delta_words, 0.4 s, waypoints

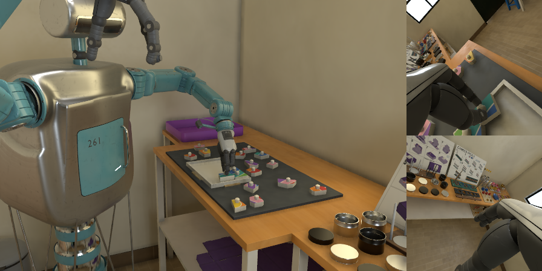R -125 21 558, 0 100 0, 91 0 -41, 96, tips 15 -12 123, 21 106 124, 4 106 125. L 77 438 1158, 0 100 -1, -27 1 96, 2, tips 15 -34 124, 16 -57 126, 6 -45 64. Base. Camera 496, 0 26 97, 100 0 0

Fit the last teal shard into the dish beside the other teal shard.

L right 2 down 8 near 1 tipaway 0 close 2t502491497i501508497m500500500
